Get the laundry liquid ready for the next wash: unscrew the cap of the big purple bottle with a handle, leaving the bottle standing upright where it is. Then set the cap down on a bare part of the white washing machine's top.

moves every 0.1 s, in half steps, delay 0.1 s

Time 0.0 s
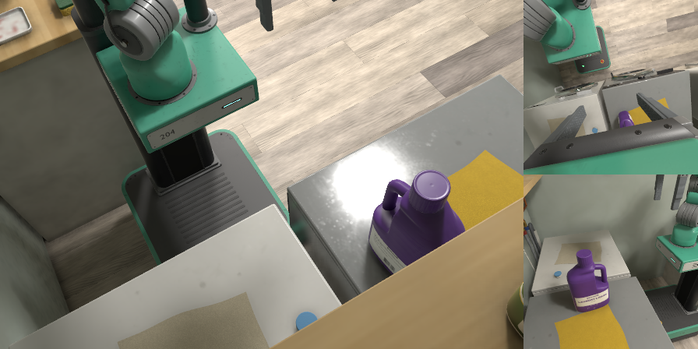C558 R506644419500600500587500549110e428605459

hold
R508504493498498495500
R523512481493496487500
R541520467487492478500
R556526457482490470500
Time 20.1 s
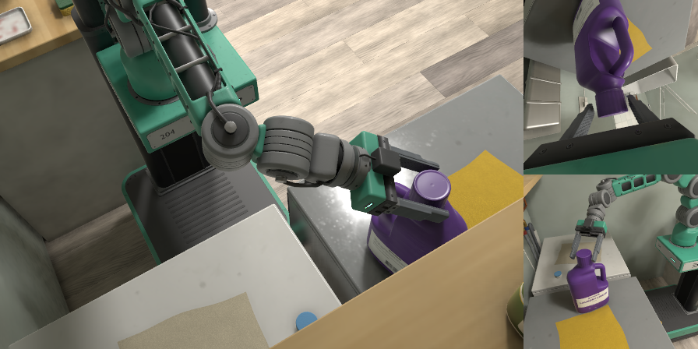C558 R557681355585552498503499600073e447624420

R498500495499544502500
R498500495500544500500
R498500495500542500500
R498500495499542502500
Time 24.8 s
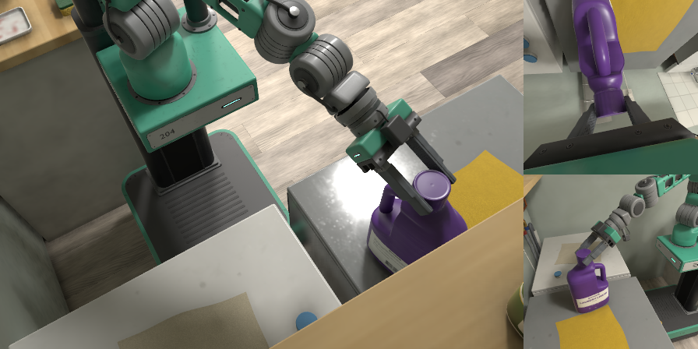C558 R557681353566553447563500578056e444615445

R498532504503456504500
R498532504502458505500
R498532504502458505500
R498532504502458505500
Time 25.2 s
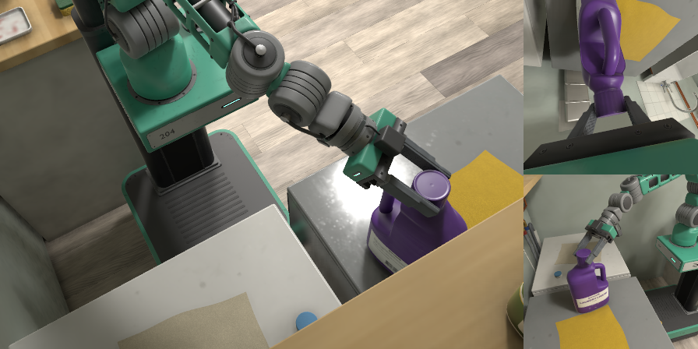C558 R557681354578552467539500592056e444616439

R496532503502456505500
R496532503502458505500
R496530503502456505500
R496530503502456505500
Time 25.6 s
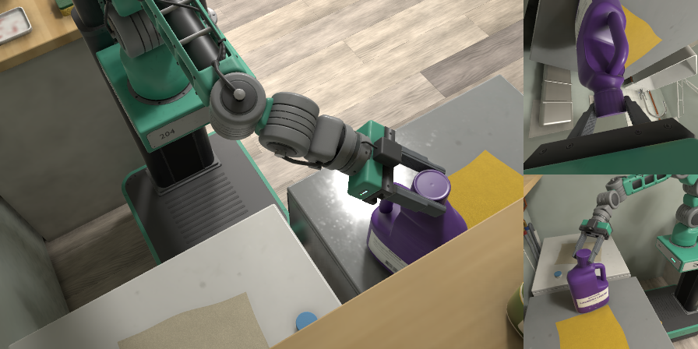C558 R558681355585553492509500600056e447622424

R496530503502458505500
R496530503500458504500
R496532503499460506500
R496532500499466506500
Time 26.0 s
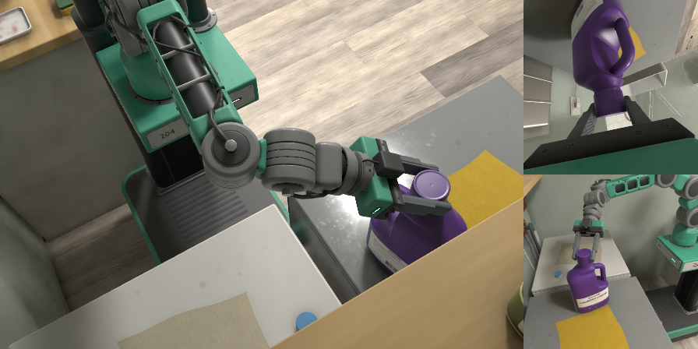C558 R558681356584552513485500599056e450629412

R494524499500476504500
R495510497501488503500
R496502498501496503517
hold
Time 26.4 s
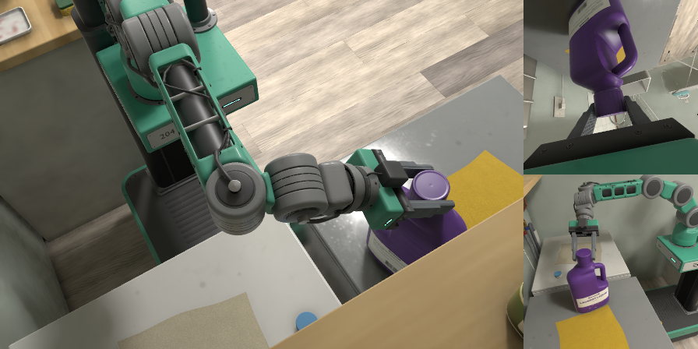C558 R557680356581552527469500595056e453640401

R498502499499500502500
hold
hold
hold
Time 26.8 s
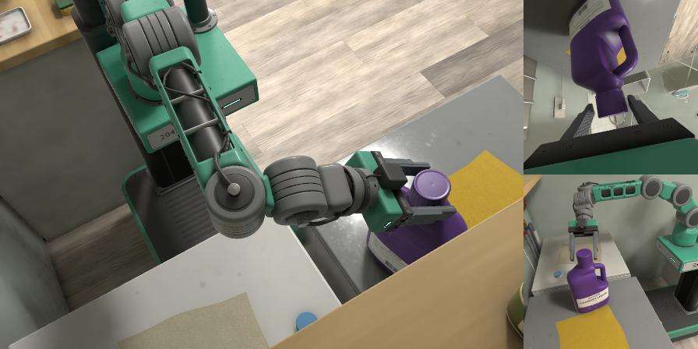C558 R557681356581553527469500595073e453640401

R500500500
hold
hold
R501498498500510500500
R502498496500522500500
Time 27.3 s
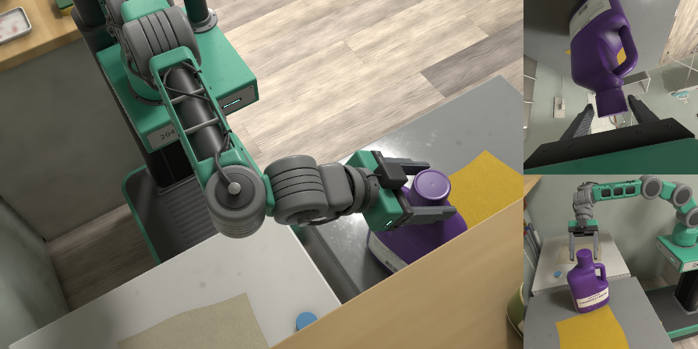C558 R557681356581553527469500595073e453640401

R501498498500534500500
R501500498500540500500
R500502496500542500500
R498502495499542502500
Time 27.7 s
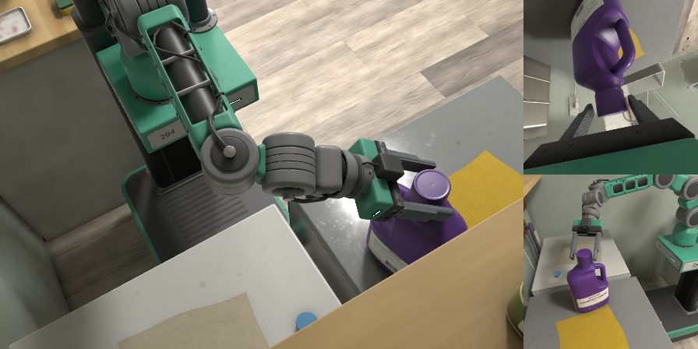C558 R557680355585552506493499600073e448626417

R499502493499542502500
R499500493499542502500
R498500495499544502500
R498500495499544502500
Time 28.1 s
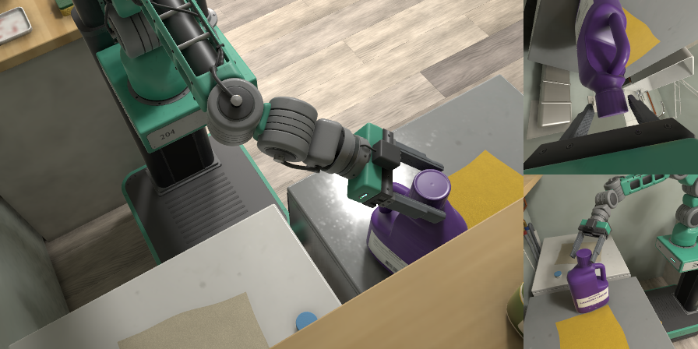C558 R557681354584553486517500599073e446620428

R498500495500542500500
R498500495500542500500
R498500495500542500500
R497498496499544502500
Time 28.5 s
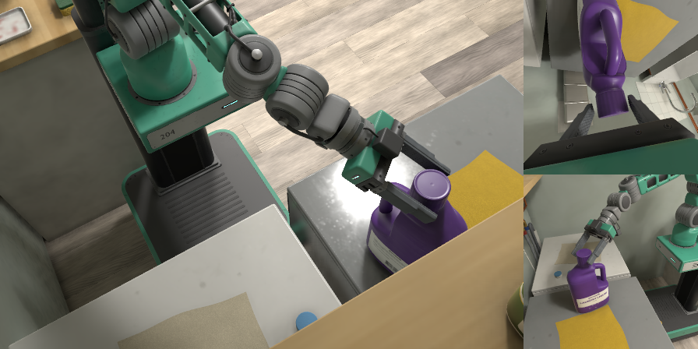C558 R557681353575553461547499589073e443615441

R497498496499544502500
R497498496500544500500
R497500496500542500500
R496498494500542500500
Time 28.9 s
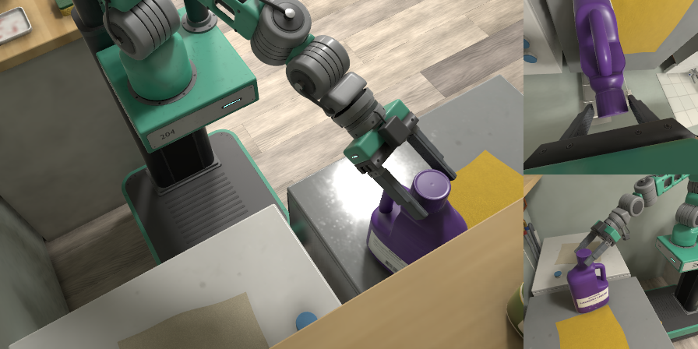C558 R556681352561553442569500572073e445614446

R496500494500542500500
R497500496499544502500
R496500498499544502500
R496500498499544502500
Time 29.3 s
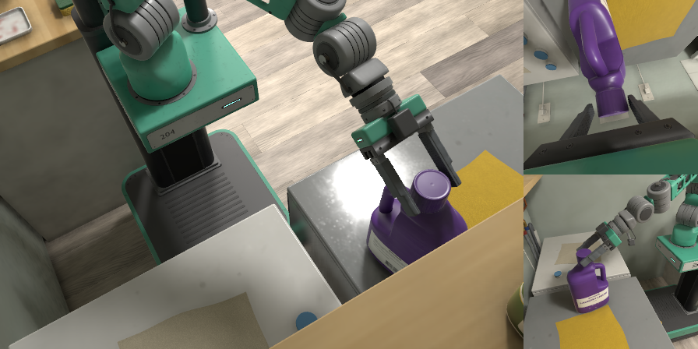C558 R555681352543553427586500551073e452616447

R495500497498544499500
R496500495498542499500
R496502498500542500500
R496500498500542500500
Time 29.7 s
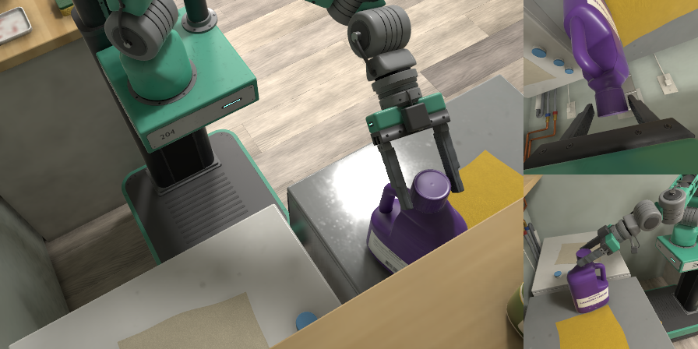C558 R554680351524553419596500528073e461620447

R496502500500538500500
R496502500499530502500
R496502498499518502500
hold
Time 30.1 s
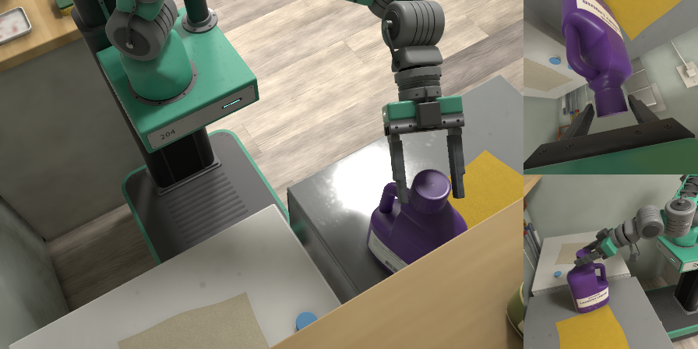C558 R554681351504553415600500505073e477628446

R498500499
hold
hold
R500500500500500500471
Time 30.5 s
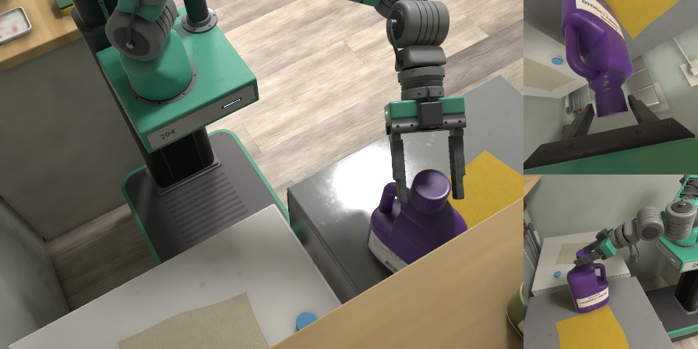C558 R553681351504553415600500504073e477629446

R500500500
hold
hold
Re496508500
hold
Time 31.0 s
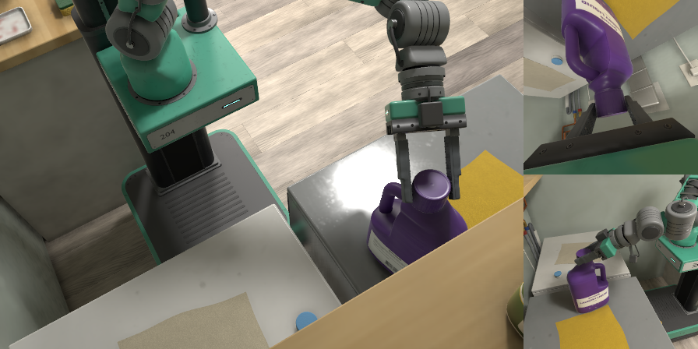C558 R554681351504553415600500504056e477629446

R498500499
hold
R498506499
R498518499503500499500
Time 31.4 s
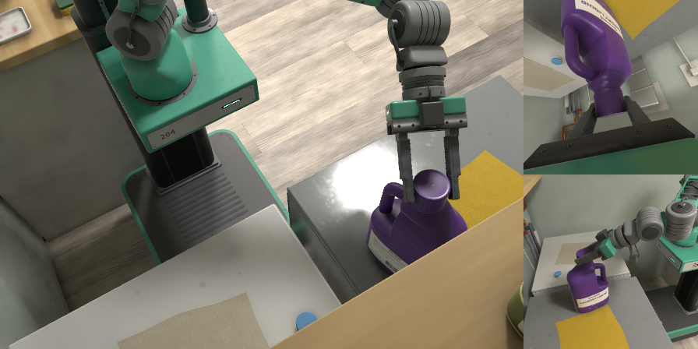C558 R554681351504553415600500505056e477630446

R498524499504494500500
R500528500504484500500
R501528498504472500500
R501530498504464500500
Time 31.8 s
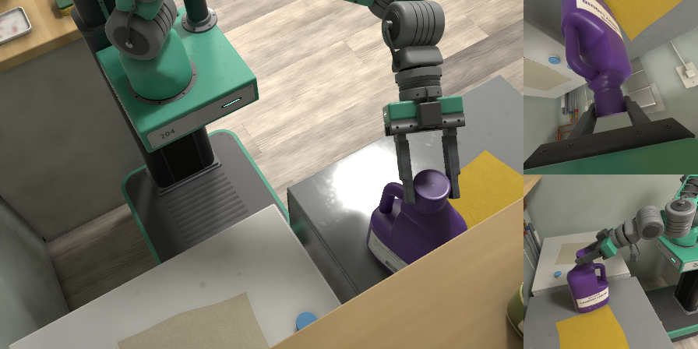C558 R554681351509553416599500511056e475628446

R503530499504460500500
R503530499504460502500
R502530501505458503500
R502530501505458503500
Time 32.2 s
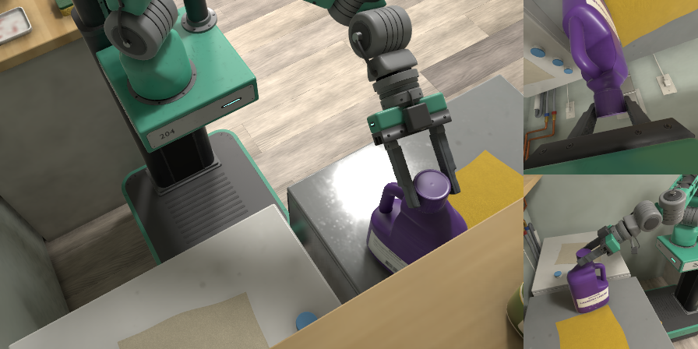C558 R555681351533553421592500538056e459619447

R502530501505458503500
R501530503504458505500
R501530503504456505500
R499530502504456505500
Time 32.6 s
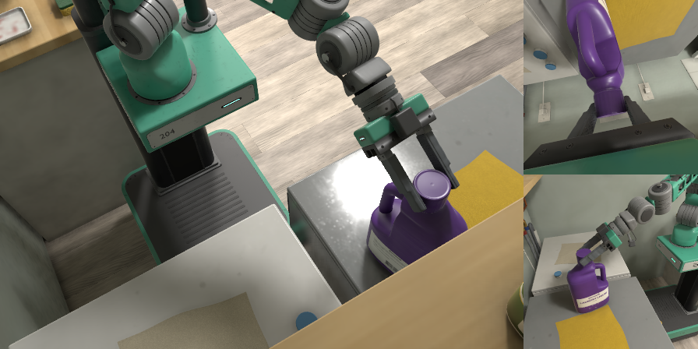C558 R556681352553553433578500562056e448616447

R499530502504458505500
R499530502504458505500
R499530502504458505500
R498530504502458505500
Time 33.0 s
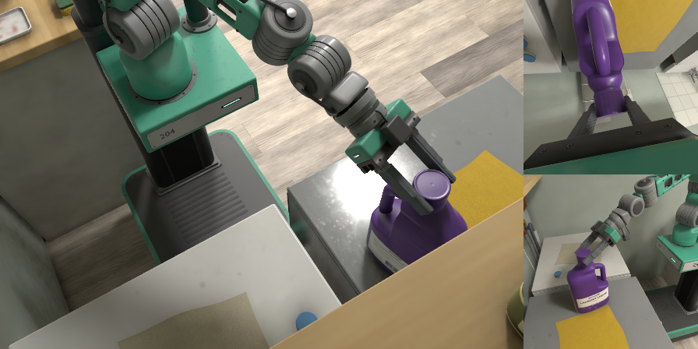C558 R557681353569553450559500581056e444615444

R498532504502458505500
R498532504502458505500
R496530503502458505500
R496532503502458505500
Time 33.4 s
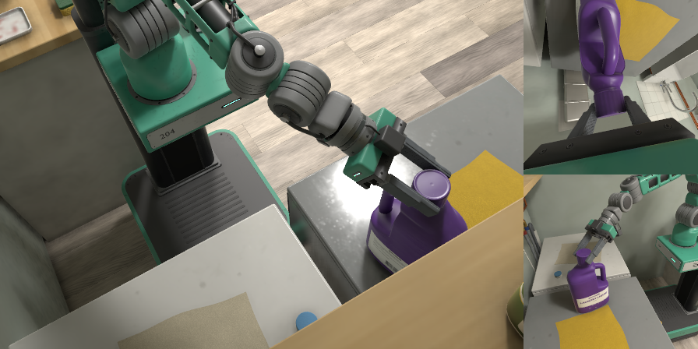C558 R557680354579552467538500592056e443616440

R496530503502458505500
R496530503502458505500
R496532503501458507500
R496530503499458506500
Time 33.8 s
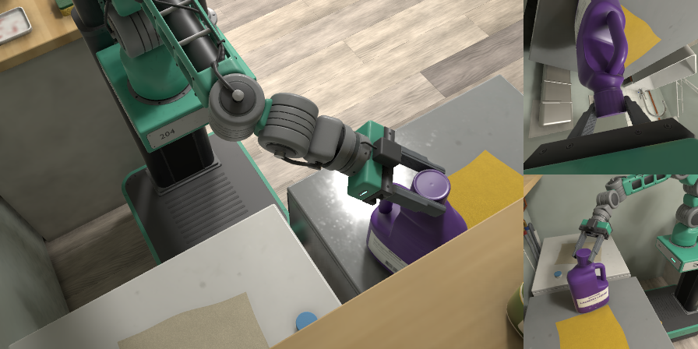C558 R558680355585552493509500600056e446622425

R495532502499462506500
R495532502499466506500e518552435
R496524500500476504500e514542451
R496512498e507524472
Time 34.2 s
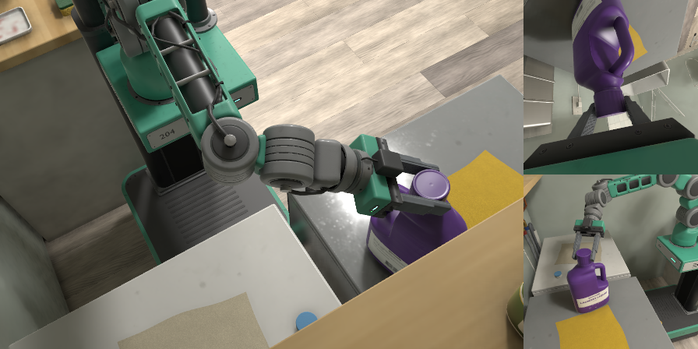C558 R557680356585552510488501599056e449627416

R496500498501496503500e503504490
R498492499e500498500
R498486499e500496500
R498488499498500499500e500496500
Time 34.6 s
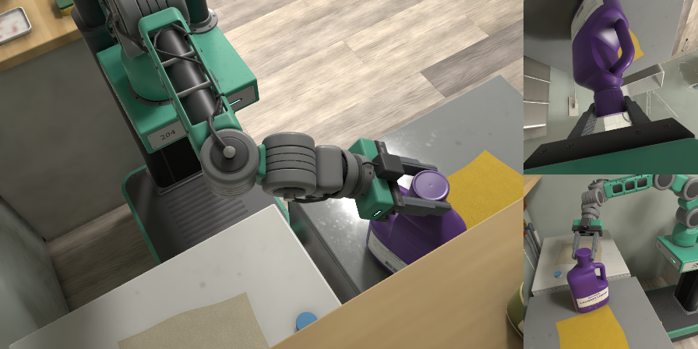C558 R557680355584553513485499599056e449630412

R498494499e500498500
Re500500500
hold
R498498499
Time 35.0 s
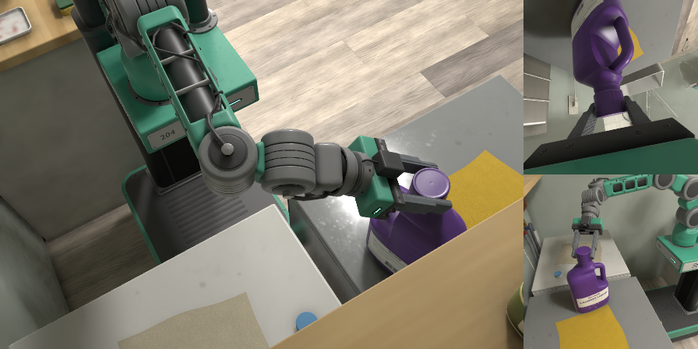C558 R557679355584553513485500599056e449630413

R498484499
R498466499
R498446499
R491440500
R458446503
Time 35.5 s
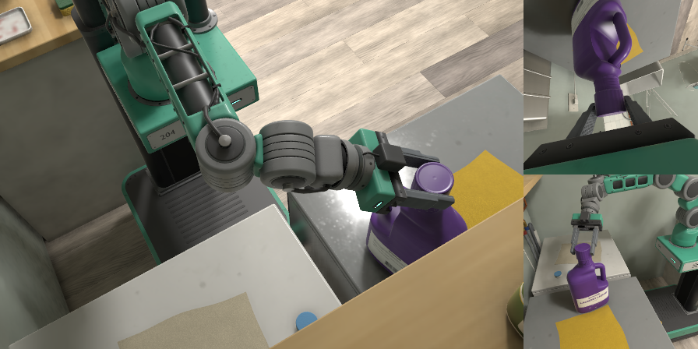C558 R557673355584553512485500599058e449629413

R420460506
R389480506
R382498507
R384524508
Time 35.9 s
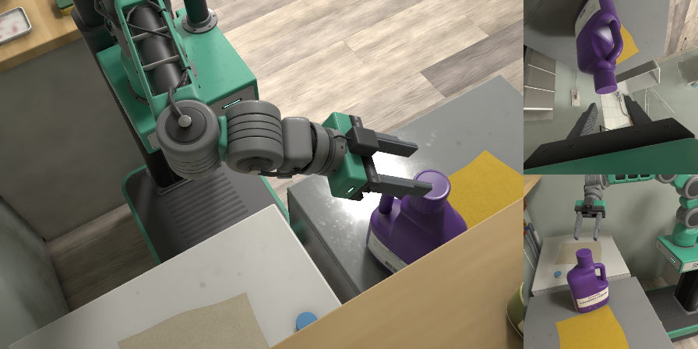C558 R544665356584552512486501599056e442623417

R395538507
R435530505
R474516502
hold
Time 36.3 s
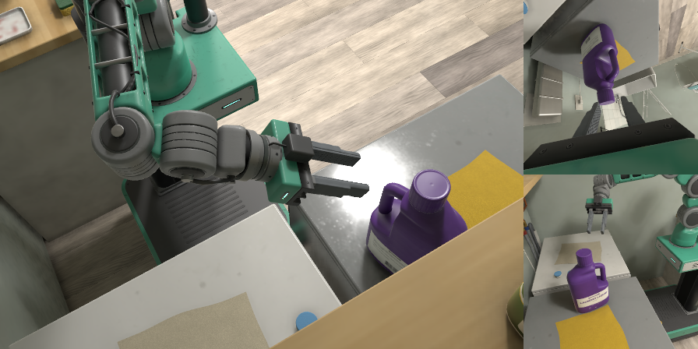C558 R525669357584552512486500599044e434621421

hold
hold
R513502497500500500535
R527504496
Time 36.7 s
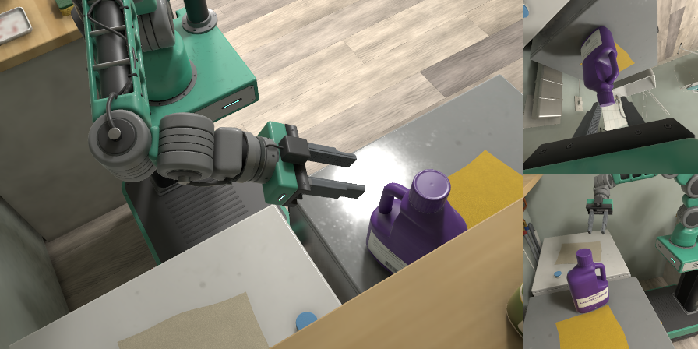C558 R525670357584553512485500599044e435621421

R545508491
R553510489
R557512489
R556510491500500500500
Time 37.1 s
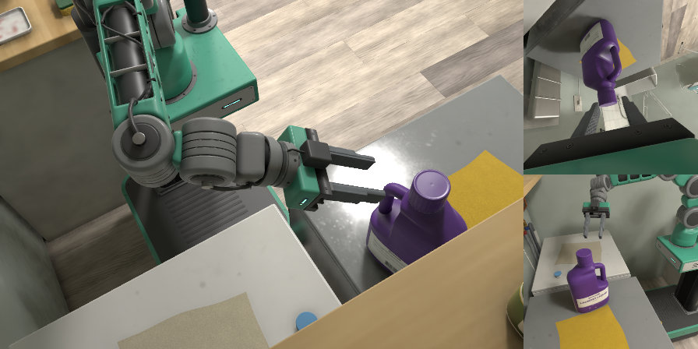C558 R535672355584553513485500599057e439623417

R557512493
R556518495
R555522497
R554524501
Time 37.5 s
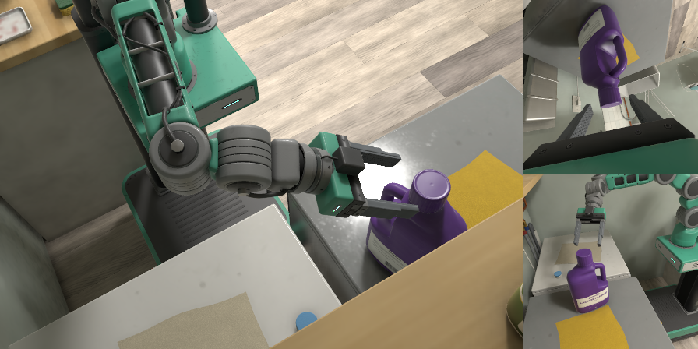C558 R545675354584553513485500599079e444627414

R555526503
R549530505
R540524505
R525516504
